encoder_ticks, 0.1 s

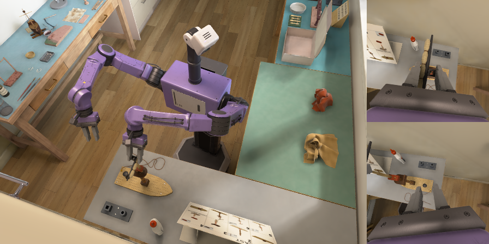R joints 155 53 46 95 101 83 -25, 554 -272 439, 43 25 -87, 51 -86 0, 29. L joints 130 4 78 78 64 106 49, 542 -44 417, 54 13 -83, 21 -98 -2, 38. Torso joints 813. Base. Camera 768 409 1380, -43 -31 -85, -49 87 -7
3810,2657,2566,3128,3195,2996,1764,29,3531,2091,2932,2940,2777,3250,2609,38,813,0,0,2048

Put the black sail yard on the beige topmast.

3810,2656,2566,3128,3195,2996,1764,29,3521,2094,2930,2949,2770,3240,2622,23,813,0,0,2048
